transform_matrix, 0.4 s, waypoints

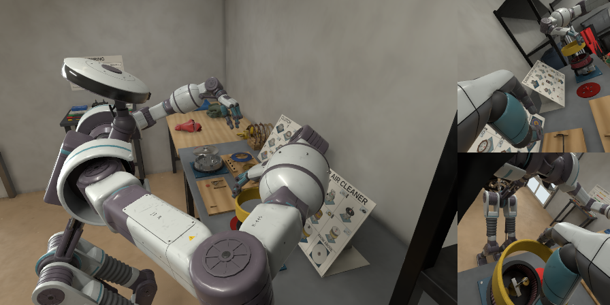R 502 -275 251, -4 0 -100, -61 79 3, 119, tips 22 -31 142, 31 143 146, 6 142 147. L 652 328 289, 12 -36 -92, -30 87 -38, 12, tips 22 -35 153, 23 -81 155, 9 -54 92. Base. Camera 166 -925 774, 31 85 -43, 94 -35 -1
right matrix: -0.792 -0.609 -0.044 0.502 -0.610 0.793 -0.001 -0.275 0.036 0.026 -0.999 0.251; gripper: 0.119; thumb: 0.022 -0.031 0.142; index: 0.031 0.143 0.146; middle: 0.006 0.142 0.147
left matrix: -0.946 -0.301 0.125 0.652 -0.325 0.874 -0.360 0.328 -0.001 -0.381 -0.924 0.289; gripper: 0.012; thumb: 0.022 -0.035 0.153; index: 0.023 -0.081 0.155; middle: 0.009 -0.054 0.092
base: 0.000 0.000 0.000

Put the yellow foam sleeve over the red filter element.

right matrix: -0.793 -0.607 -0.045 0.501 -0.608 0.794 0.011 -0.266 0.029 0.036 -0.999 0.213; thumb: 0.020 -0.029 0.142; index: 0.030 0.137 0.148; middle: 0.006 0.139 0.148
left matrix: -0.945 -0.301 0.125 0.652 -0.326 0.874 -0.361 0.328 -0.001 -0.382 -0.924 0.290; gripper: 0.013
base: -0.001 0.000 0.000
